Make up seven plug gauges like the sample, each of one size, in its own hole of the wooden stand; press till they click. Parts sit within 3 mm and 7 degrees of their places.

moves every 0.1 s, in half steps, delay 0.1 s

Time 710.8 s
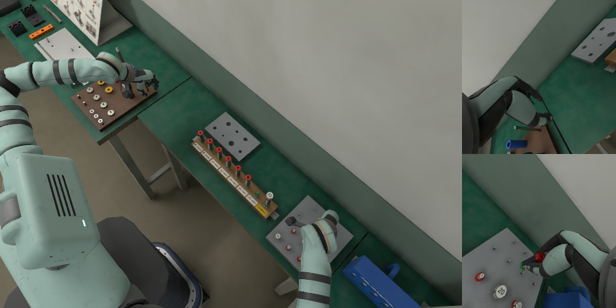C563 R563732310500600501573499569005t513527604i513551606m506538553e528692220 L427722424500600500427500432017t513481604i513440606m505463562e338674390

R417446550
R419446551
R419448551
R416456552
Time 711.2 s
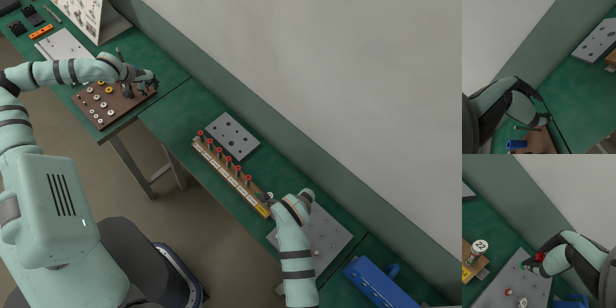C563 R545720321500600501573499568005t513527604i513551606m506538552e530688230 L427722424500600500427500432017t513481604i513440606m505463562e338674390

R414470553
R419502551
R429536545
R451562530
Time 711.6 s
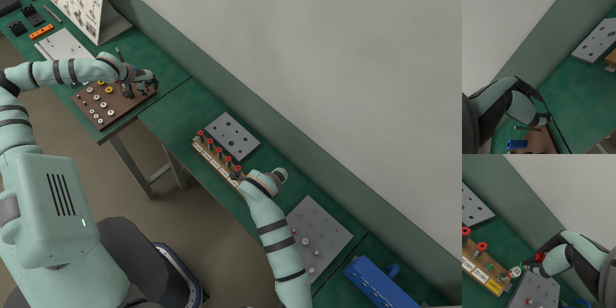C563 R527715333500600501573499568005t513527604i513551606m506538552e530685246 L427722424500600500427500432017t513481604i513440606m505463562e338674390

R473574515
R489564503
R496546498
R499524497
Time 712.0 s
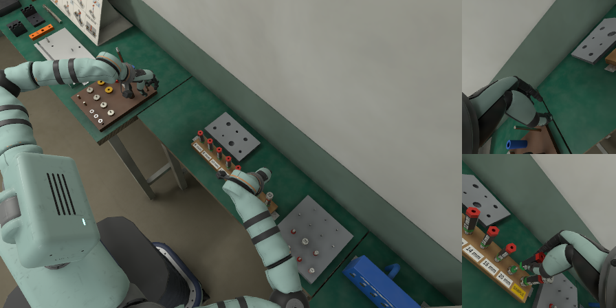C563 R519731338500600501573500569005t513527604i513551606m506538552e528695252 L427722424500600500427500432017t513481604i513440606m505463562e338674390

R499508497
hold
hold
hold
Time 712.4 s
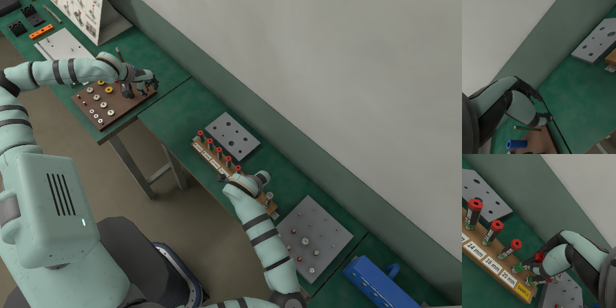C563 R519734339500600501573500569005t513527604i513551606m506538552e528696251 L427722424500600500427500432017t513481604i513440606m505463562e338674390

hold
hold
R502498496t502511497i501489496
hold
R500496496
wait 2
